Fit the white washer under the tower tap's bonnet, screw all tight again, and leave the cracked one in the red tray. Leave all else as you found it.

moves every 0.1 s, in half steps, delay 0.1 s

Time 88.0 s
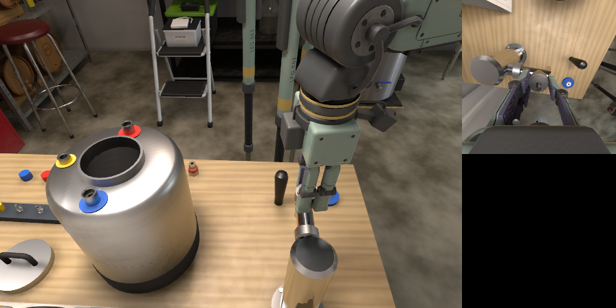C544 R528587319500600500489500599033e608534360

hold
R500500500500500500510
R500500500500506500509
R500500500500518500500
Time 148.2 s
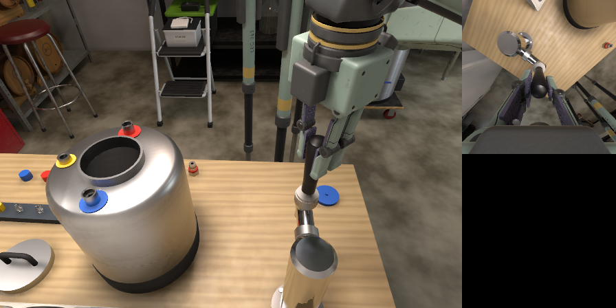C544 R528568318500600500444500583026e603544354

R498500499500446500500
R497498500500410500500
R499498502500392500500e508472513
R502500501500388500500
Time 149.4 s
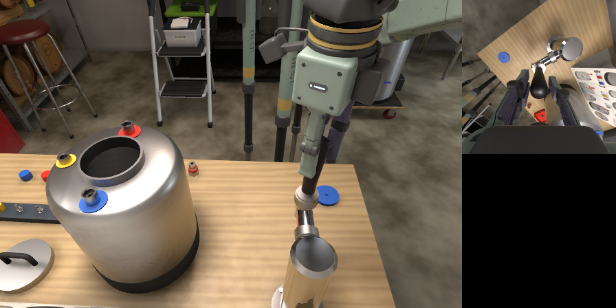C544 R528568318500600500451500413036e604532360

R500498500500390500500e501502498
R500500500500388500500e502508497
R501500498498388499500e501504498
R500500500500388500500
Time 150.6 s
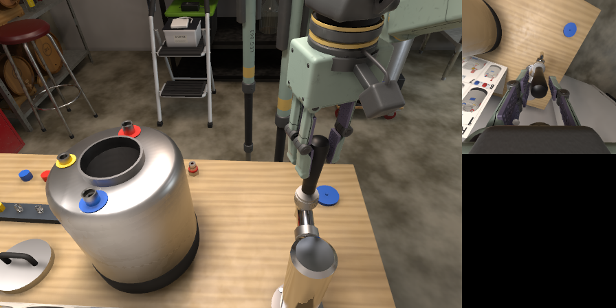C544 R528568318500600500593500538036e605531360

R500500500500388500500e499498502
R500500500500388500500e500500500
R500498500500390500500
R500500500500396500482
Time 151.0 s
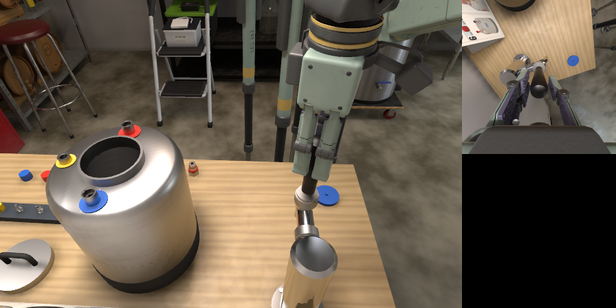C544 R528568318500600500534500594036e604531360

R500500500500430500500
R500500500500468500500
R500500500500504500500
R500500500500532500500
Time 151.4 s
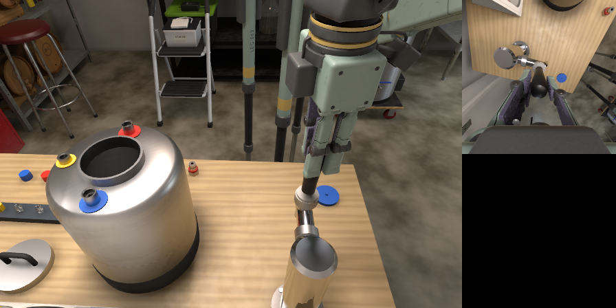C544 R528568318500600500482500598026e604528362

R500500500500568500500e501526486
R500500500500596500492
R500500500500610500500
R500500500500608500500
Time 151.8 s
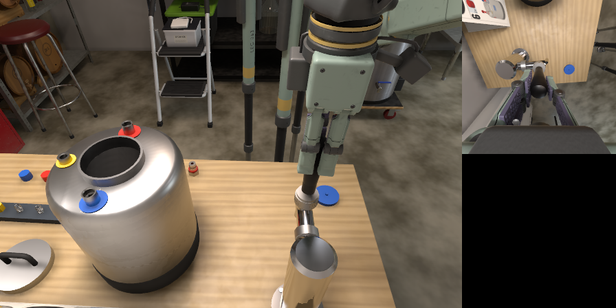C544 R528568318500600500527500596025e604532360

R500500500502610501500
R500500500502612501500
R500500500500610500500
R500500500500610500500
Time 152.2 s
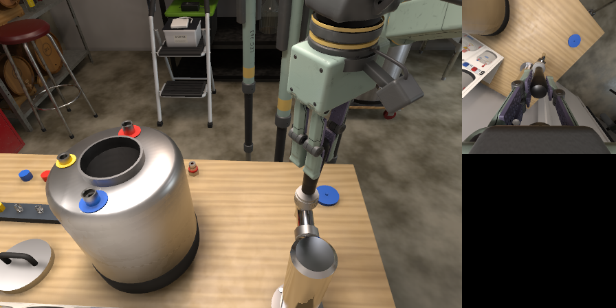C544 R528568318500600500589500546025e604537357

R500500500500612500500
R500500500500608500500e500506497
R500500500500608500500
R500500500500610500500e497502498
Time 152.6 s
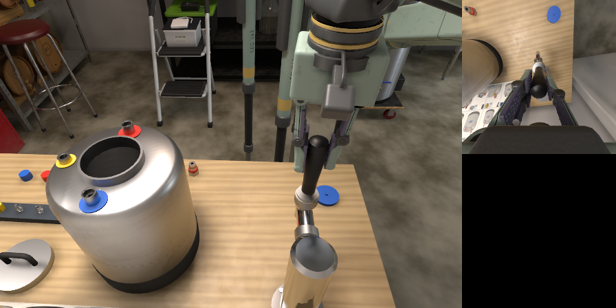C544 R528568318500600500594500466025e603541356

R500500500500612500500e500494503
R500500500500610500500
R500500500500610500500e500506497
R500500500500612500500e500494503
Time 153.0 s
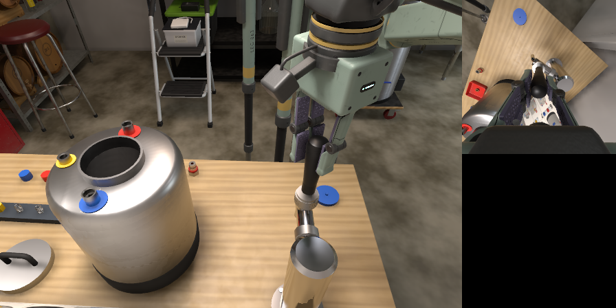C544 R528568318500600500541500409025e603541355

R500500500500612500500
R500500500500610500500e500506497
R500500500500612500500e502496501
R500500500500612500500
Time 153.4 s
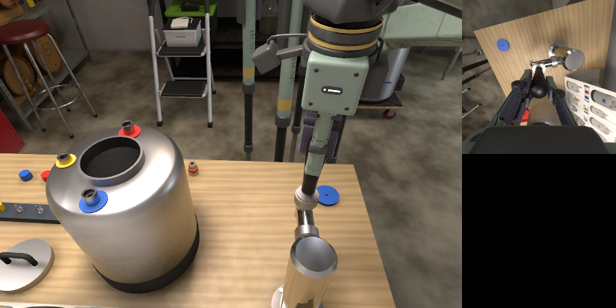C544 R528568318500600500461500408025e603541355

R500500500500612500500e503500502
R500500500500610500500e502494504
R500500500500610500500
R500500500500610500500e500500500
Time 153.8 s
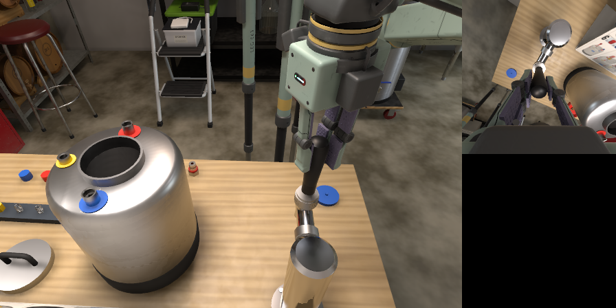C544 R528568318500600500405500468025e603540356

R500500500500610500500e505496504
R500500500500612500500
R500500500500612500500
R500500500500604500500
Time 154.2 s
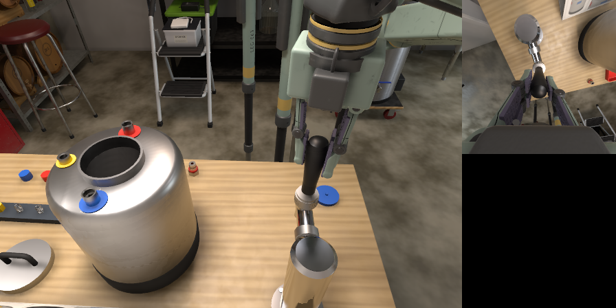C544 R528568318500600500411500547025e603541355

R500500500500564500500
hold
hold
hold
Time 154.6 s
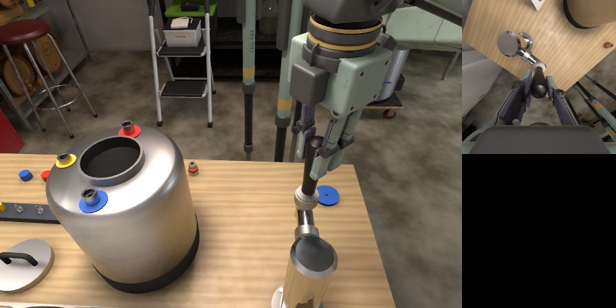C544 R528568318500600500445500583025e603544354

R500500500500494500511
R500500500500482500500
R500500500500446500500
R500500500500410500500
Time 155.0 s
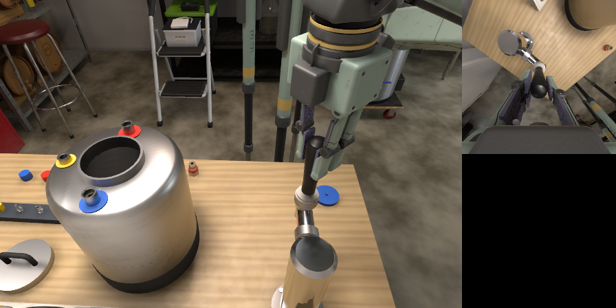C544 R528568318500600500440500580029e603544354

R500498500500394500500
R500500500500388500500
R500500500500386500500
R501500498500388500500
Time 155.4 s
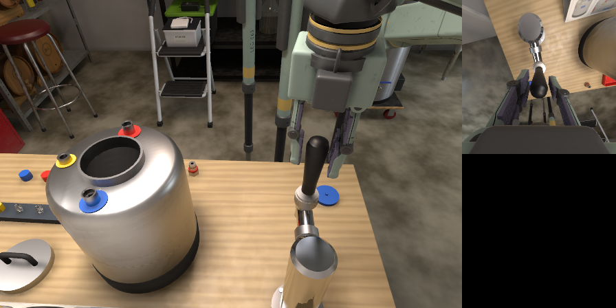C544 R528568318500600500402500519036e603539356

R500498500499390502500
R500500500499392502500
R500500500500388500500
R500500500500390500500
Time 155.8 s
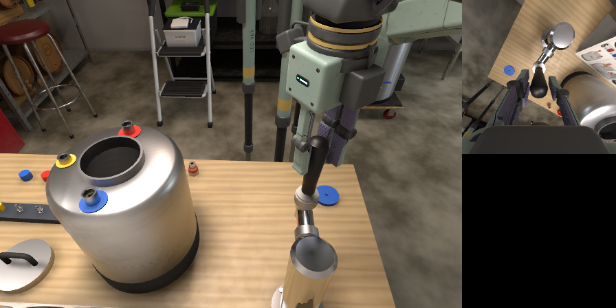C544 R528568318500600500420500440036e604534359

R500500500500390500500e501490506
R502500501500390500500e502498501
R500500500500390500500e501506498
R500500500500390500500
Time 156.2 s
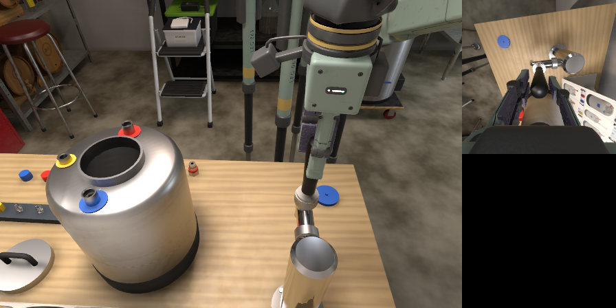C544 R528568318500600500489500401036e604531360

R500500500500388500500e501504498
R501498498500390500500
R500500500500390500500e501502498
R500500500500386500500e500502500
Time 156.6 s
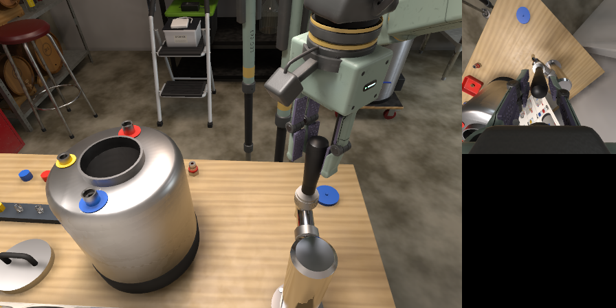C544 R528568318500600500565500424036e604531360

R500502500500388500500e500498503
R500500500500388500500e500500500
R500498500498390499500e500500500
R500500500500390500500e500504497
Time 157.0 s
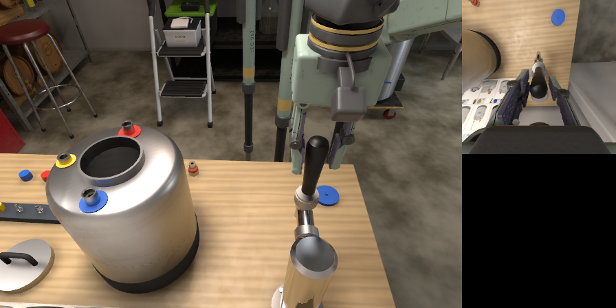C544 R528568318500600500600500498036e604531360

R500500500500388500500
R500500500500390500500e501502498
R500500500500388500500
R500502500500390500500e500488507
